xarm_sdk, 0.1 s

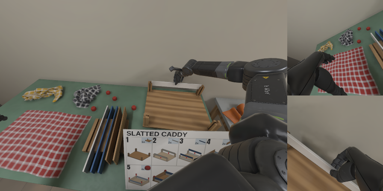R 548 -537 120, 3 4 -100, 89 -45 1, 3, tips 15 37 125, 21 55 125, 4 55 126, -13 53 122, -27 52 109. L 401 337 314, 0 0 -100, -98 17 0, 96, tips 15 12 123, 21 -106 124, 4 -106 125, -13 -107 122, -28 -104 102. Base. Head -25 45. Camera 65 -35 628, 64 -30 -71, -42 -91 0
right.set_servo_cartesian([548.4, -536.9, 119.9, 179.5, -2.6, 63.5])
right.set_gripper_position(29)
right.move_thumb(14.8, 36.7, 124.6)
right.move_index(21.1, 55.1, 125.2)
right.move_middle(4.3, 54.9, 125.6)
right.move_ring(-13.0, 53.1, 121.6)
right.move_little(-27.3, 52.1, 109.3)
left.set_servo_cartesian([400.5, 337.3, 313.7, -179.8, 0.2, -100.0])
left.set_gripper_position(850)
left.move_thumb(15.1, 12.0, 123.1)
left.move_index(21.1, -105.7, 124.2)
left.move_middle(4.0, -106.2, 125.3)
left.move_ring(-12.5, -106.9, 121.6)
left.move_little(-28.1, -104.4, 102.2)
base.move(0.0, 0.0, 0.0)
head.move(-25.1, 44.9)

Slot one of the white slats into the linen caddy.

right.set_servo_cartesian([548.2, -536.8, 114.6, 179.5, -2.6, 63.5])
right.set_gripper_position(0)
right.move_thumb(19.0, 53.8, 118.6)
right.move_index(19.8, 43.5, 120.8)
right.move_middle(4.4, 52.4, 124.6)
right.move_ring(-12.7, 51.2, 120.8)
right.move_little(-27.2, 52.0, 109.3)
left.set_servo_cartesian([400.4, 337.1, 313.8, -179.8, 0.2, -100.0])
